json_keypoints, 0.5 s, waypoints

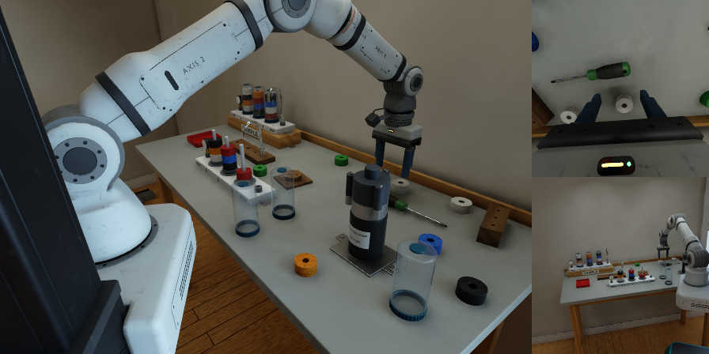R 358 -614 88, 0 1 -100, 86 50 0, 70. Base. Camera -412 -258 465, 90 -3 -44, -6 -100 -6
{"arm": {"points": [359.0, -615.8, 208.3, 319.4, -636.7, 88.2, 397.5, -591.3, 88.5]}, "base": [0.0, 0.0, 0.000]}

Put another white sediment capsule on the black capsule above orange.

{"arm": {"points": [389.4, -660.2, 169.9, 350.1, -681.4, 49.7, 428.9, -637.3, 50.0]}, "base": [0.2, 0.0, 0.000]}
